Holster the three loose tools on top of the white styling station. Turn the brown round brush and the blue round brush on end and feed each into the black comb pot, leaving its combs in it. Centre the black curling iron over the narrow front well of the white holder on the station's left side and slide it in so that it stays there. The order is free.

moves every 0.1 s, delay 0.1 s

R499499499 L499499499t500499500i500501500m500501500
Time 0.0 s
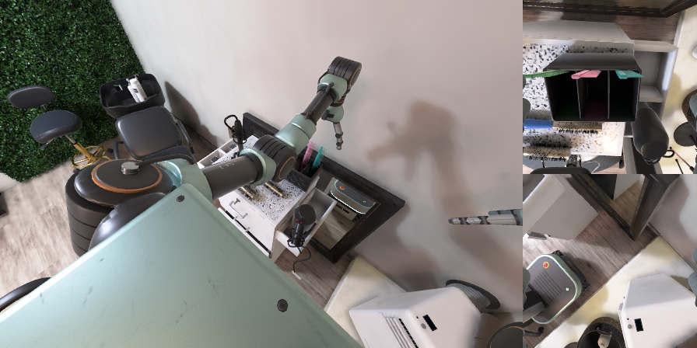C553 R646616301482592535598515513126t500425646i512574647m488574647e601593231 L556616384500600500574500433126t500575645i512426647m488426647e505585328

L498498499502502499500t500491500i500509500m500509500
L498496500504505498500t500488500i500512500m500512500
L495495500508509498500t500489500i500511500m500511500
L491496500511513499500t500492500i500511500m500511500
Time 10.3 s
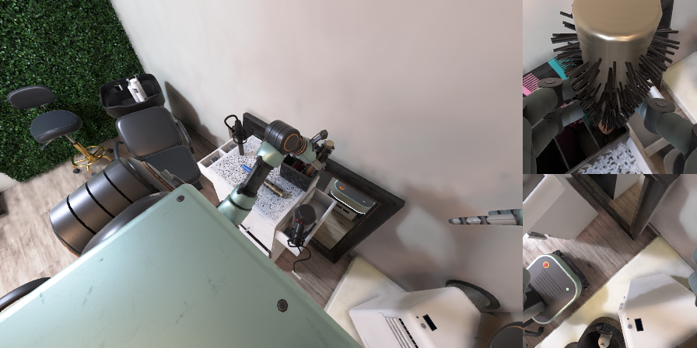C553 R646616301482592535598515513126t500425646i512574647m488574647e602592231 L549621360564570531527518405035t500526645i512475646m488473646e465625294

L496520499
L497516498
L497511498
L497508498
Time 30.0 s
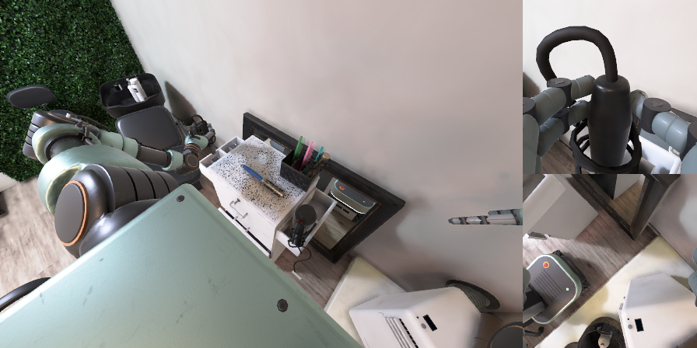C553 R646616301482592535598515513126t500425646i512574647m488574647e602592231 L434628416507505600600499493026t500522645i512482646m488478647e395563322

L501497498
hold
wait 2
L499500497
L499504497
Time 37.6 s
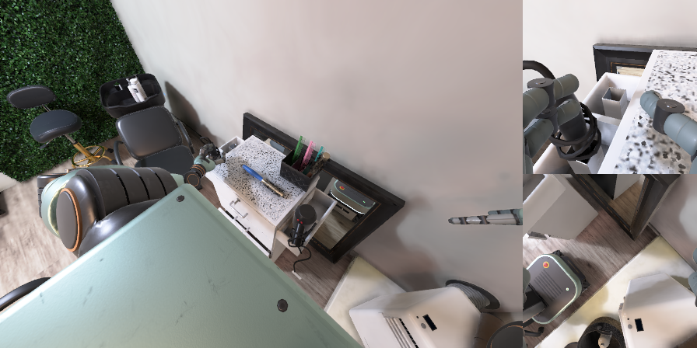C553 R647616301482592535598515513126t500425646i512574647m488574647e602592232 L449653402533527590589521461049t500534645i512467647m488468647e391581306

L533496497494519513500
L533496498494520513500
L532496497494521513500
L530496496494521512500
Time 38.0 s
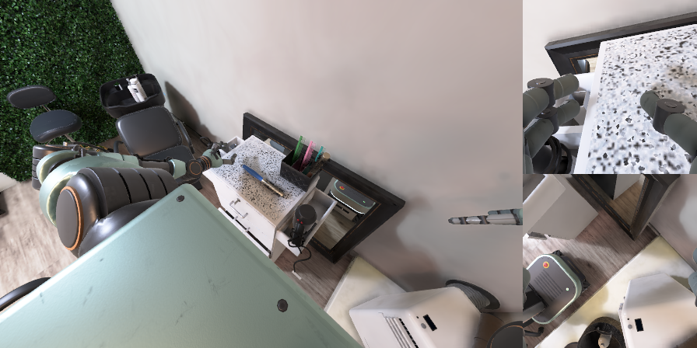C553 R646616301482592535598515513126t500425646i512574647m488574647e602592232 L464652400551543575568533435049t500534645i512467647m488468647e393572316

L525496496495518510500
L518497495497515508500
L515496494497513506500
L513497494497513506500
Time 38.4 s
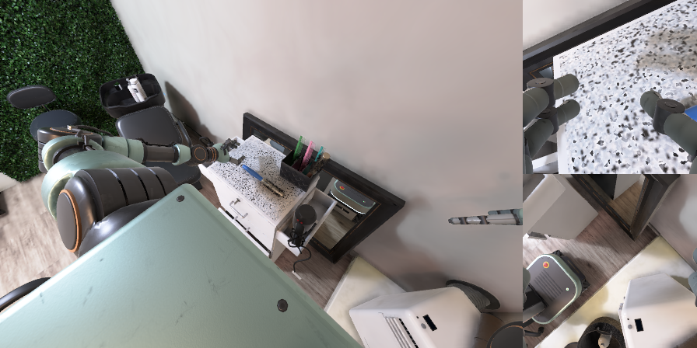C553 R646616301482592535598515513126t500425646i512574647m488574647e602592231 L474652398561555557544536418049t500534645i512467647m488468647e395570320

L513497493497514506500
L513497492496516506500
L514496490496519506500
L514496487496522506500
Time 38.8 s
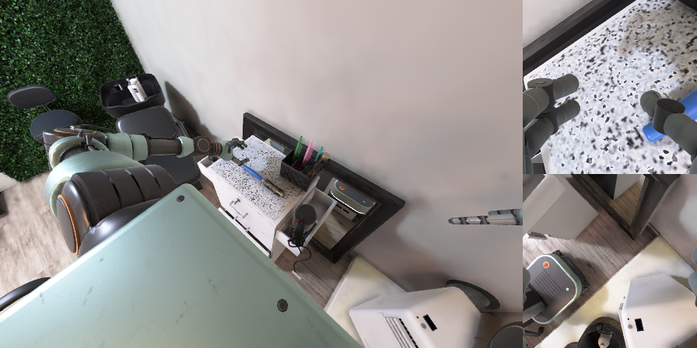C553 R646616301482592535598515513126t500425646i512574647m488574647e602592231 L481651396567564539521534408049t500534645i512467647m488468647e397573321

L513496485495524506500
L511496484495524505500
L509497482495524504500
L508497481496524504500
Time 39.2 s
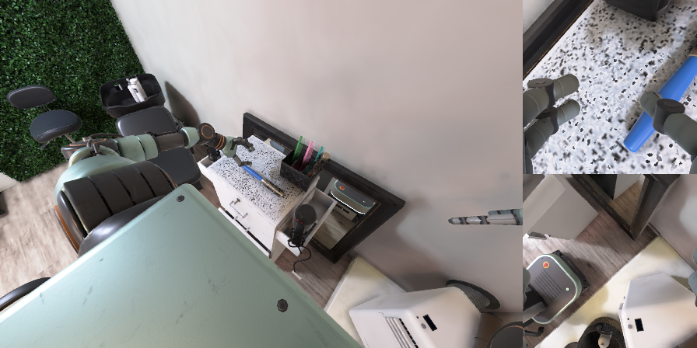C553 R646616301482592535598515513126t500425646i512574647m488574647e602592231 L487650389570571510485528405049t500534645i512467647m488468647e403584322

L506497483496524504500
L505497483496523503500
L504497484496521502500
L503497485497519502500
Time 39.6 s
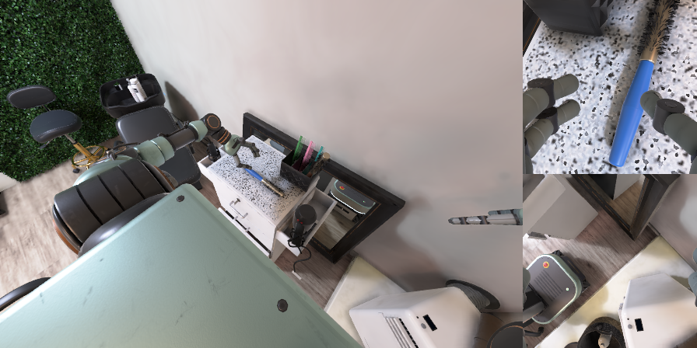C553 R646616301482592535598515513126t500425646i512574647m488574647e602592231 L489650382565574482453522415049t500534645i512467647m488468647e413593324

L502497488497515502500
L501498492498510501500
L501498494499506501500
hold
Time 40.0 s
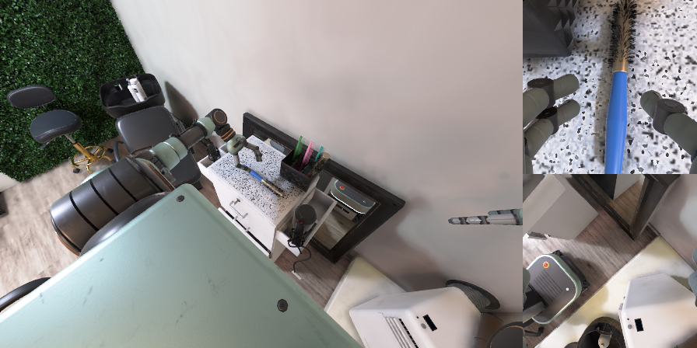C553 R646616301482592535598515513126t500425646i512574647m488574647e602592231 L490649378559574467436518425049t500534645i512467647m488468647e419597326

hold
Lt500499500i500501500m500502499
L500503498t500495500i500505500m500506499
L501508497
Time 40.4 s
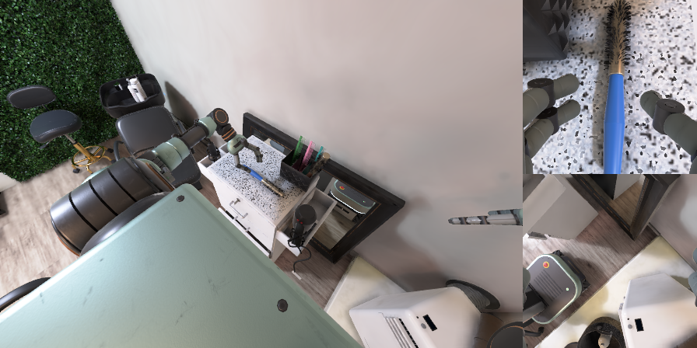C553 R646616301482592535598515513126t500425646i512574647m488574647e602592231 L490650377558574467435517426046t500532645i512469647m488470646e420597326

L503514496500501500500t500495500i500505500m500504500
L505519494t500495499i500505499m500504500
L506521494t500499500i500502500m500501500
L506522494
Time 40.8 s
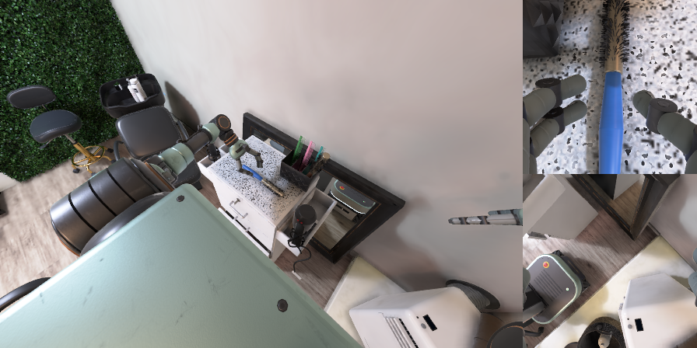C553 R646616301482592535598515513126t500425646i512574647m488574647e602592231 L492658375558574466435517426035t500527645i512474646m488474646e424602324

L505519495501501500500
L504514496
L503510497500500500500
L502507497
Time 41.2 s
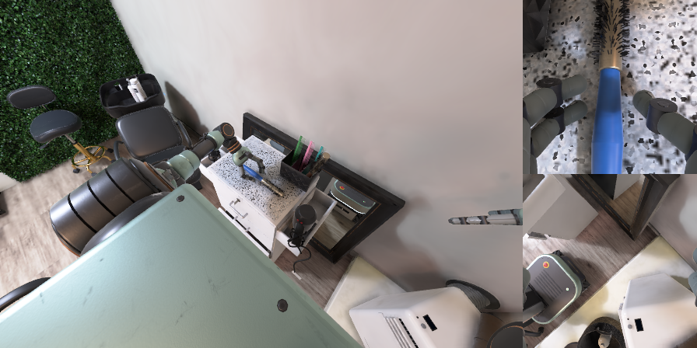C553 R646616301482592535598515513126t500425646i512574647m488574647e602592231 L494665374558574465434517427036t500528645i512474647m488474646e428605323

L501503498
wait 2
Lt500496500i500504500m500504500
Li500505500
Lt500495500i500505500m500504500
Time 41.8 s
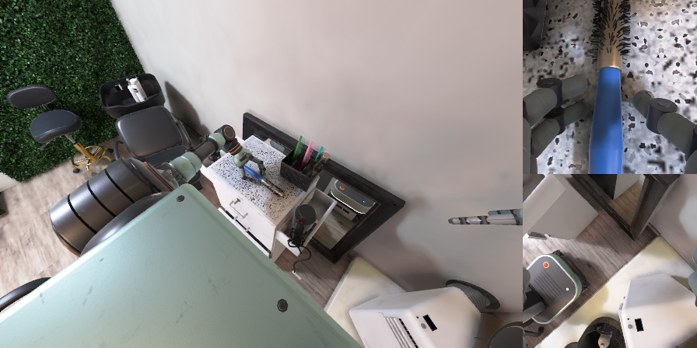C553 R646616301482592535598515513126t500425646i512574647m488574647e602592231 L494666374558574466434517427033t500526645i512476647m488476646e429606322

Lt500496500i500505500m500504500
Lt500496500i500505500m500504500
Lt500496500i500505500m500504500
Lt500496500i500505500m500504500
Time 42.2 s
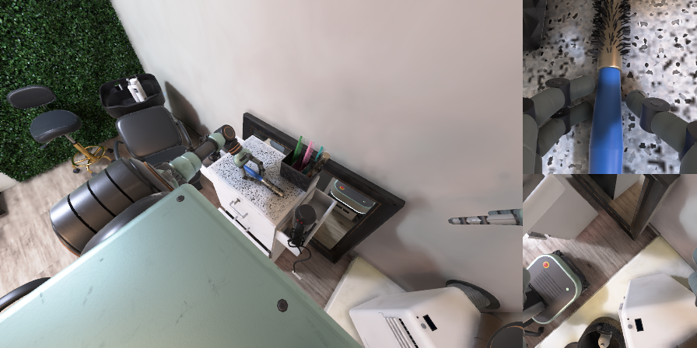C553 R646616301482592535598515513126t500425646i512574647m488574647e602592231 L494666374558574466434517427022t500521645i512481647m488480646e429606322

Lt500501500i500501500m500504500
Lt500501500m500504500
Lt500494498i500505498m500503499
Lt500483494i500512496m500508497
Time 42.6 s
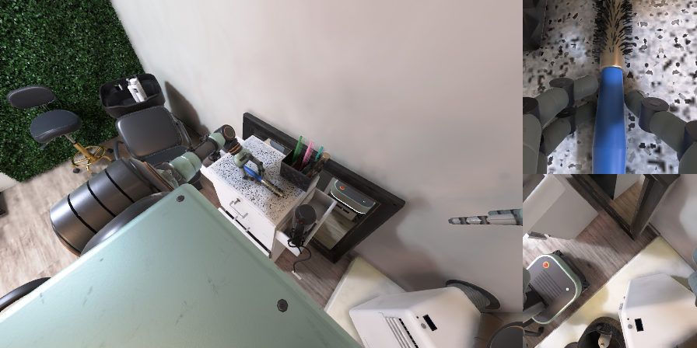C553 R646616301482592535598515513126t500425646i512574647m488574647e602592231 L494666374558574466434517427020t500520645i512483647m488484647e429606322

Lt500475489i500519493m500515494
Lt500475488i500520491m500518492
Li500521491
hold
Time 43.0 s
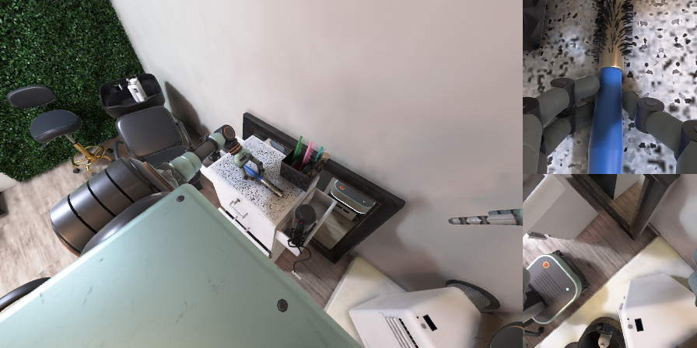C553 R646616301482592535598515513126t500425646i512574647m488574647e602592231 L494666374558574465434517427016t500517645i512484646m488484646e429606322

Lm500518492
hold
L500497499
L501490498501501500500
L502481497503503500500
L505469496506505500500
L509459495508508500500
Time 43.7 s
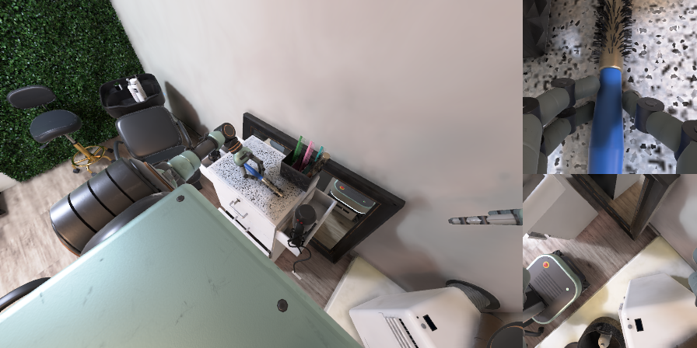C553 R646616301482592535598515513126t500425646i512574647m488574647e602592231 L495661374557575466432519429016t500517645i512484646m488484646e425604323

L514453494512513500500
L519452493516516500500
L522455494519518500500
L521462496519518500500
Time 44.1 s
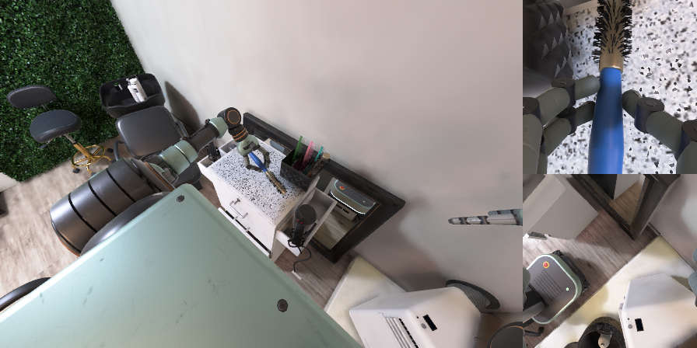C553 R646616301482592535598515513126t500425646i512574647m488574647e602592231 L502642372550582472420532450016t500517645i512484646m488484646e424600326

L522465498520518500500
L522467499521518500500
L522469500521517500500
L522470501522516500500
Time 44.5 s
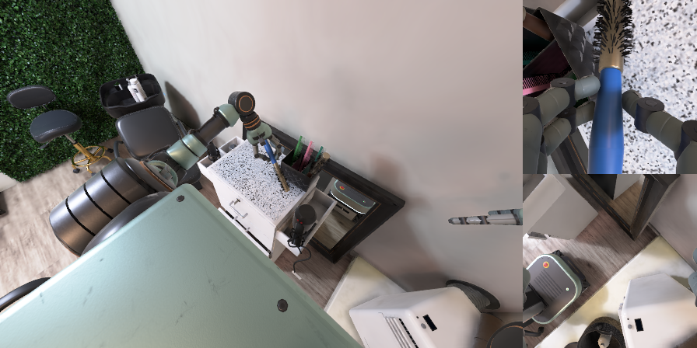C553 R646616301482592535598515513126t500425646i512574647m488574647e602592231 L511627372543589486410541485016t500517645i512484646m488484646e432602328

L521470502523515500500
L520471503523515500500
L519474504523513501500
L518474505525512501500
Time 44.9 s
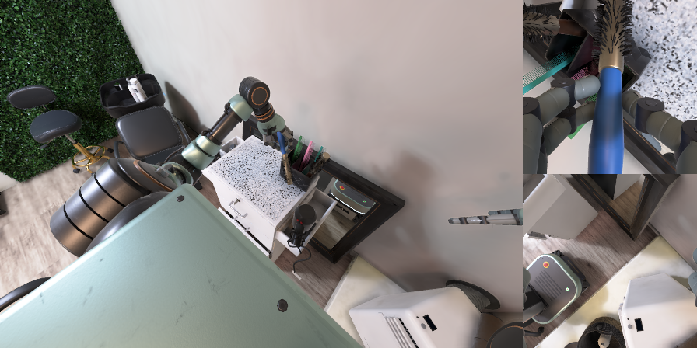C553 R646616301482592535598515513126t500425646i512574647m488574647e602592231 L520615374542590508410540520016t500517645i512484646m488484646e444606329

L516476504525511501500
L515477504526510502500
L512479504526508502500
L508482503526506502500
